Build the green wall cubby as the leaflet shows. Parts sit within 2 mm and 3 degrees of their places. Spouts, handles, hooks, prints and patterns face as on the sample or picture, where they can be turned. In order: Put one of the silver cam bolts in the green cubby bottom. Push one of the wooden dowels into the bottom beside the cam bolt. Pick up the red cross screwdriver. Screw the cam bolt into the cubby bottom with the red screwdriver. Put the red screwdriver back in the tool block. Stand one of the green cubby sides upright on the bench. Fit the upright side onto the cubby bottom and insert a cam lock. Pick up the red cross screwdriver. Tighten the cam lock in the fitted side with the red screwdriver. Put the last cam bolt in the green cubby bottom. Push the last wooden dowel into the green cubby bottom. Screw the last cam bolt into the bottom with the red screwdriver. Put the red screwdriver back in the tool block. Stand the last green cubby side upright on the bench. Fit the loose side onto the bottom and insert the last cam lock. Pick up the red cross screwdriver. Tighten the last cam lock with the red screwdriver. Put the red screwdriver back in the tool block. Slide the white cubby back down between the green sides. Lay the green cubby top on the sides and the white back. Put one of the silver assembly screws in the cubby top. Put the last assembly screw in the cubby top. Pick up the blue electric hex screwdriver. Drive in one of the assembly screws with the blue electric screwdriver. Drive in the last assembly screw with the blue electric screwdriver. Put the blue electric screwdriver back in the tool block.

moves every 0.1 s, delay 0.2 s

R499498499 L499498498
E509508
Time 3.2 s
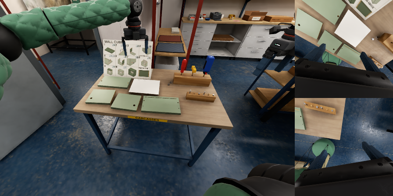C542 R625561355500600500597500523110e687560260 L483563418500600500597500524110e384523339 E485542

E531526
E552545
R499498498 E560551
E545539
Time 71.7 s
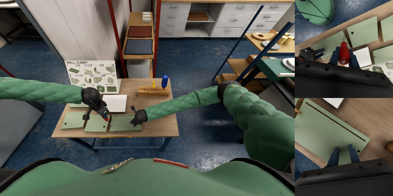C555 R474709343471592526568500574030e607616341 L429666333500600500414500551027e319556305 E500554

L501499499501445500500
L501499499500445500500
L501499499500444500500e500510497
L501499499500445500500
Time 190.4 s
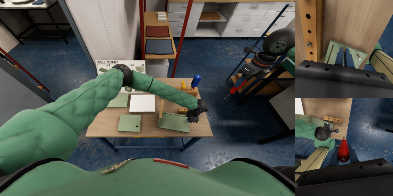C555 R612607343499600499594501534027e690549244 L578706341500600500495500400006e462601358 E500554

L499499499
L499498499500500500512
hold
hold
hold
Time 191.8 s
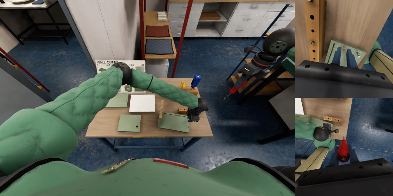C555 R612607343499600499594501534027e689549244 L578702341500600500495500400018e461599358 E500554

L500506505
L500508501
L499508500
L499510499
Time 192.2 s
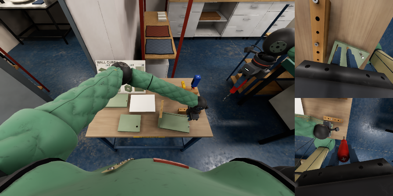C555 R612607343499600499594501534027e690549244 L578703344500600500495500400018e462599358 E500554

L499513499
L499513499
L499514499
hold
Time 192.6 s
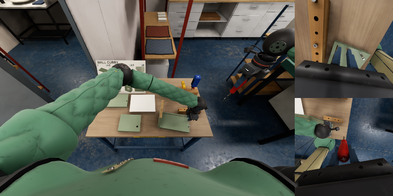C555 R612607344499600499594501534027e690549245 L578705345500600499495499400018e463601358 E500554

hold
hold
hold
R497501498500494500500 L498511499
R494506497500486500500 L498507499
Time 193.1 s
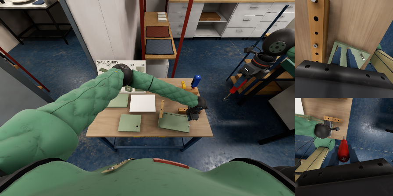C555 R613607344499600499594501534027e690549245 L579705345499600499495498400018e463601358 E500554

R489513495501474500500 L498499499
R484519493501462500500 L497490499502498499500e501494502
R480523490501455500500 L491482496504490498500
R477525489501451500500 L483479492506481498505
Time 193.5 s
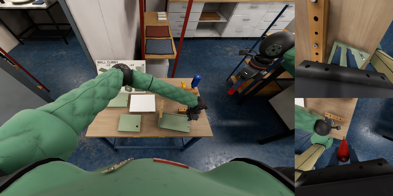C555 R609612342499600499581501559027e689549247 L578704344499600499495499400018e461600358 E500554

R478524489501452500500 L473488488508471497500
R480523491500454500500 L467497486510463495508
R481525491500454500500 L463502484511458493500e467523494
R481526492501453500500 L463503484511456490500e465529490
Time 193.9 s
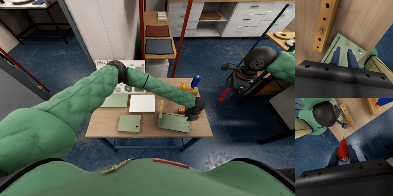C555 R600624338499600500522501598027e689551252 L569699341502600509529508405026e450601360 E500554

R481527491501451500500 L464503485510456488500e462535485
R481527491500450500500 L464503484509458487504e461539480
R480527491500450500500 L468502486508464487500e465535479
R480527490501449500500e494506524 L473502489507471489500e472530480
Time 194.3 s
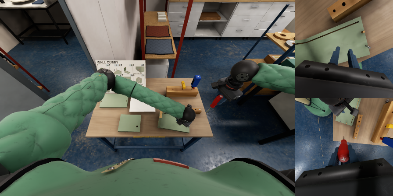C555 R593635335500600500452500588027e688554259 L554700335506596527582511443030e432615354 E500554

R479527491501448500500e493506525 L482500493505480492500e482521485
R480528491500448500500e492508527 L490500495503489495500e491512492
R480527491500450500500 L496500497501496498500
R481525492500453500500 L499500499500499500500
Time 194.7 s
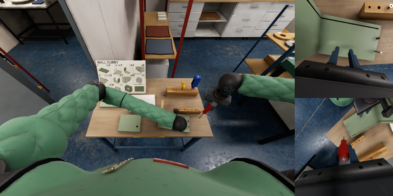C555 R584648332500600500404500529027e686557270 L545701331508592538598500479030e423624348 E500554

R484521492500459500500
R487517493501467500500
R490510495501479500500
R494504497500489500500
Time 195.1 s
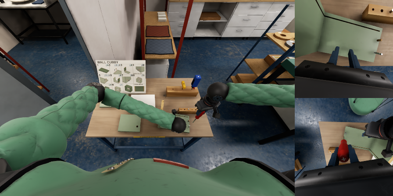C555 R577659329500600500407500464027e682560278 L544701331508592538598500481030e423624348 E500554

R497501498500495500500
hold
hold
hold
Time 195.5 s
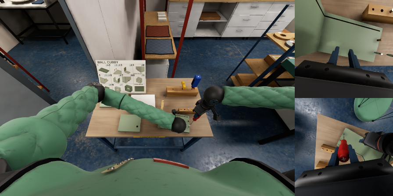C555 R575661328500600501413500450027e682561280 L544701331508592538598500481030e423624348 E500554

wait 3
L498501499
L499504499
L499510499
L499514499
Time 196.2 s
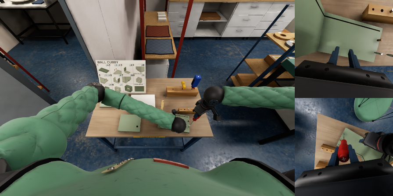C555 R575661329500600501413500450027e682561280 L544701331508592538598500481030e423624348 E500554

L499515499
L499513499e504504497
L499510500
L499507501
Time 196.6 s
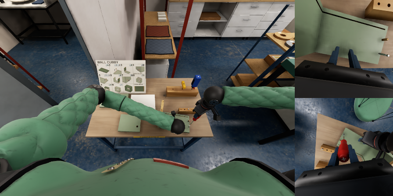C555 R575661329500600501413500450027e682561280 L544708331507592538598500481030e423627346 E500554

R499499499 L499509501
hold
hold
hold
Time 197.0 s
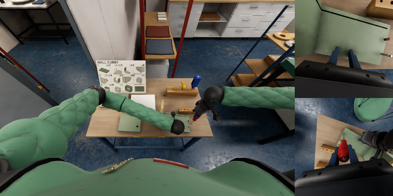C555 R576662329500600501413500450027e682561281 L544709332508592538598500481030e423628346 E500554

hold
hold
R499498499500513500500e499499502
R499499499500526500500
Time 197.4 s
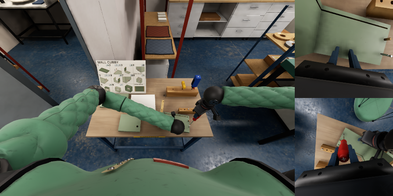C555 R576662329500600501413500450027e682561281 L544709332508592538598500481030e424628346 E500554

R500499499500531500500
R500500499500532500500
R500499499500531500500
R500499499500531499500
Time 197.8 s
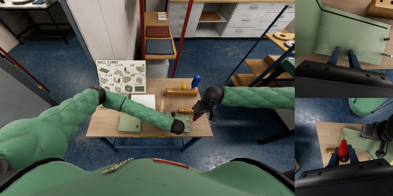C555 R576662329500600500402500480027e682562280 L544709332508592538598500481030e424628346 E500554

R499499499500531500500e499500502
R499500500500529500500
R499502500500519500500
R499504499
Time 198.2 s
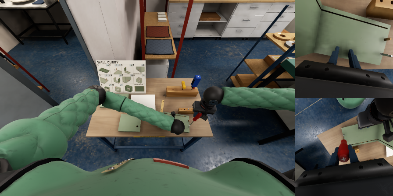C555 R576662329500600500403500526027e682563280 L544709332507592538598500481030e423628346 E500554

R499503499
R499502499
R499502499
hold
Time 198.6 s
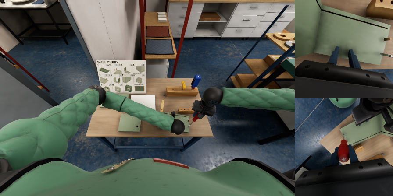C555 R576664329500600500409500542027e682564280 L544709332507592538598500481030e424628346 E500554

R499501499
R499501499
R499501499
R499501499
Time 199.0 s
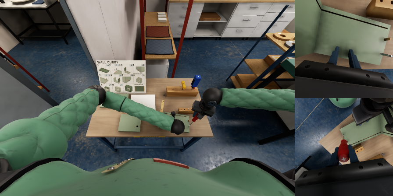C555 R576666329500600500409500542027e682565281 L544709332507592538598500481030e424628346 E500554

hold
R499501500500503500500
R500501500500515500500
R500502499501530500500
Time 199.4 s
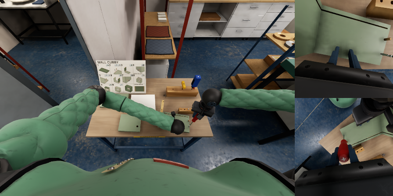C555 R576666329500600500409500542027e682565281 L544709332507592538598500481030e424628346 E500554

R500502499501543500500
R500502499500551500500e500506498
R500502499500556500500
R499502499500556500500
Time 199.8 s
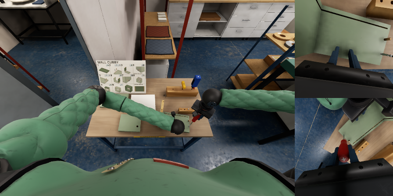C555 R576666329500600500440500580027e682567280 L544709332508592538598500481030e424628347 E500554

R499502499501555500500e499505499
R499502499501556500500
R499502499500557500500
R499502499500557500500
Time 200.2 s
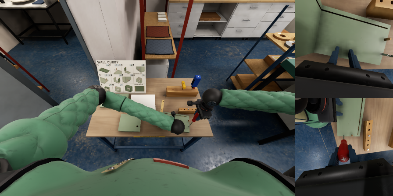C555 R576667329500600500517500598027e682569278 L544709332508592538598500481030e424628347 E500554

R499502499501556500500e500505498
R499502498501556500500
R499502499500556500500
R499502499500557500500
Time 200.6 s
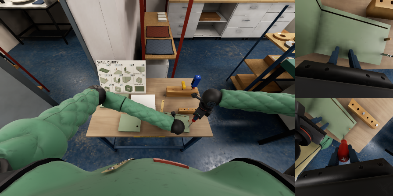C555 R576667329500600500584500554027e683571277 L544709332508592538598500481030e424628347 E500554

R499502499500557500500e499505499
R499502499501556500500
R499503499501557500500
R499503499500557500500e499506499
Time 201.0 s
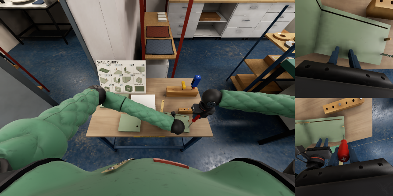C555 R576667329500600500596500474027e683574275 L544709332508592538598500481030e424628346 E500554

R499503500500556500500
R499503500500555500500
R499503499501549500500
R499503499501539500500e499504500
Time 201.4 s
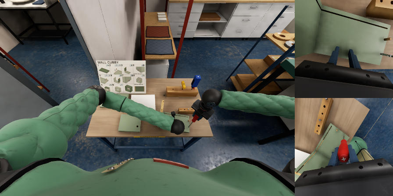C555 R576667329500600500546499411027e683576274 L545709332508592538598500481030e424628347 E500554

R499503499500522500500
R499503500500508500500
hold
hold
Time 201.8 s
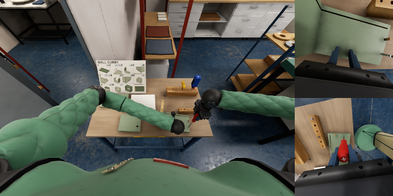C555 R576667329500600500503500400027e683576274 L545709332508592538598500481030e424628347 E500554

R499499499
R499495499500500500500
R499492499
R499491499500497500500
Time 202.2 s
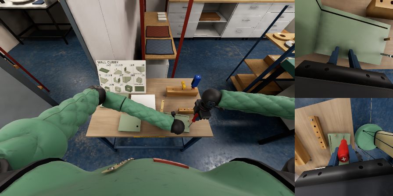C555 R576666329500600500501500400027e683576274 L544709332507592538598500481030e424628347 E500554

R499490499501485500500
R499490499501470500500
R499493499500457500500
R500497499499450500500e500493504
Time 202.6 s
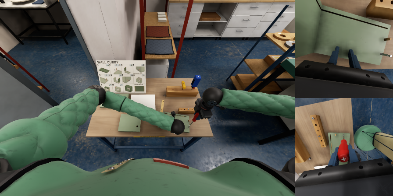C555 R576663329500600500517500401027e683575273 L544709332507592538598500481030e424628346 E500554

R500498499500446500500
R500498499500446500500 L499510501
R500499498500446500500
R500499499500446500500e499495504
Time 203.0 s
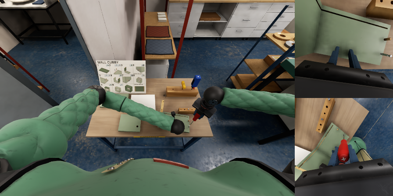C555 R576662329500600500579500439027e683572274 L544709332507592538598500481030e424628346 E500554

R499499499500447500500
R499499500500447499500
R500499500500445499500
R500498500500447500500e500495503
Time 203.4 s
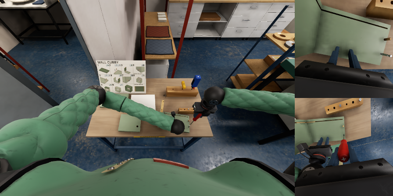C555 R576662329500600500600500505027e683571274 L544709332508592538598500481030e424628346 E500554

R500498500500447500500
R500499499500446500500
R499499499500447500500e499494505
R499499500500447500500
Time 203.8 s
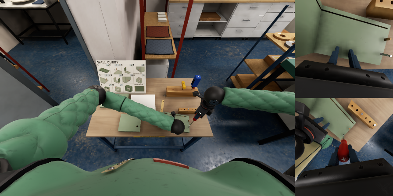C555 R577662329500600500556500583027e683569275 L544709332507592538598500481030e424628346 E500554

R499498501500446499500
R499499500500445499500
R498499499500443500500
R498499499500443500500e500493505
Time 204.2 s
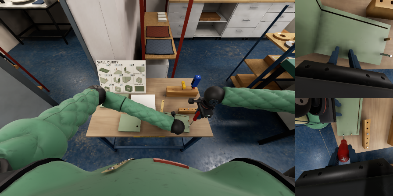C555 R577662329500600500480500598027e683567277 L544709332507592538598500481030e424628346 E500554

R499498500500444500500
R499498500500444500500
R498499499500443500500
R498499499500444500500
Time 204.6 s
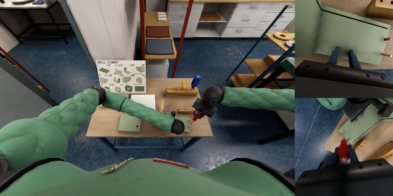C555 R576662329500600500413500549027e683565279 L544709332507592538598500481030e424628346 E500554

R499499499500446500500e498494506
R499499499500455500500
R498498499500466500500
R499498499500483499500
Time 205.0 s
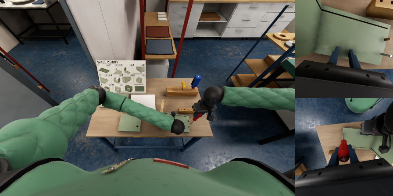C555 R576662329500600500404500471027e683563280 L544708332507592538598500481030e424628346 E500554

hold
R499499499500500500500
hold
R499499499500500500500
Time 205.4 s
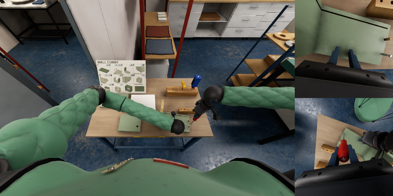C555 R576662329500600500413500450027e682562281 L544708332507592538598500481030e424628346 E500554

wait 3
R499500499500523500500
R500502499500542500500
R500504499500531500500
R499504500
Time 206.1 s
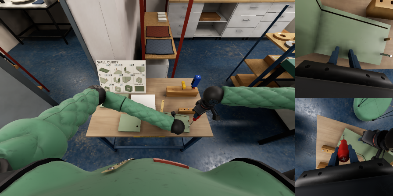C555 R576662329500600500408500462027e682563280 L544708332508592538598500481030e424628346 E500554

R499504500501502500500
R499503499
hold
R499500499
